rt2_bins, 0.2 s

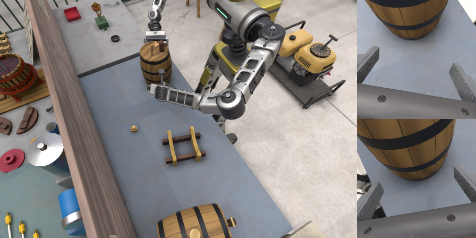R 334 -253 874, 33 75 -58, 92 -40 0, 110. L 421 11 888, -19 -66 -73, -84 50 -23, 110. Base. Camera 626 641 1708, -21 -46 -86, -89 45 -1

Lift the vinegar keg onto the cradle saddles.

0 128 128 128 128 128 128 0 133 110 124 136 147 140 0 128 128 128
